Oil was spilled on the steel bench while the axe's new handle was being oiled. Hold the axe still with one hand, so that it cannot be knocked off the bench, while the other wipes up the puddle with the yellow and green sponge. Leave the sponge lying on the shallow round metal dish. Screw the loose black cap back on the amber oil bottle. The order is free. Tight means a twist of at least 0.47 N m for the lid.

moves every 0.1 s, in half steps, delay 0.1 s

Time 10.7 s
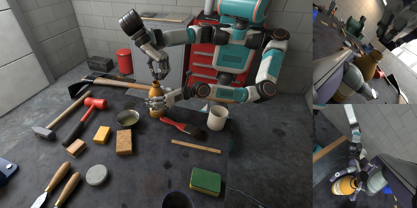C540 R501590406496599490595500468029t515526621i521570623m503570624r488564620l472565608e497582482 L494618408412518544545500589093t515510622i521396619m504395623r487394619l472398598e627625419

Lt500495500m500505500r500505500l500503502
L500498500r500505500
Lt500495500m500505500r500505500l500503502
Lt500495500m500505500r500505500l500504502
Lt500495500m500505500r500505500
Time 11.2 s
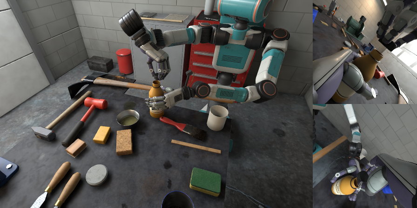C540 R501590406496599490595500468029t515526621i521570623m503570624r488564620l472565608e497582482 L494618408412518544545500589092t515505622i521396619m504400623r488400620l472402600e627625419

Lt500495500m500505500r500504500l500503502
Lt500495500m500505500r500504500l501503501
Lt500495500m500505500r500504500
Lm500505500r500504500l500502501
Lt500497500m500505500r500504500l500499500
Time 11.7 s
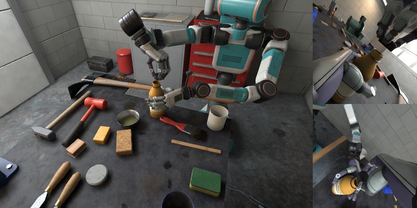C540 R501590406496599490595500468029t515526621i521570623m503570624r488564620l472565608e497582482 L494618408412518544545500589079t515497622i521396619m504408623r488408620l472407603e627625419

Lt500497500m500505500r500504500l500499500
Lm500505500r500504500l500503501
Lm500505500r500504500
Lt500498500m500505500r500505500
Lm500505500l500497499
